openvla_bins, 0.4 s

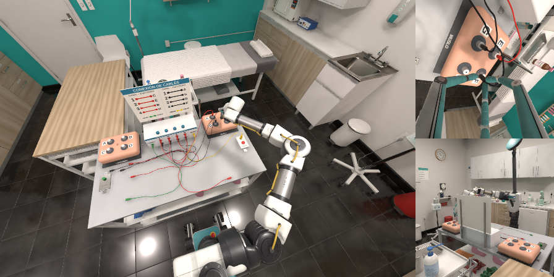R 126 -200 1071, -11 -4 99, -29 -96 -7, 17, tips 0 -26 200, 7 4 200, -8 5 201. Base. Camera 975, 0 -55 -84

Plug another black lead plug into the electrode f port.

124 118 156 133 125 140 3 128 128 128 128 128 128 128 128 128 128 128 128
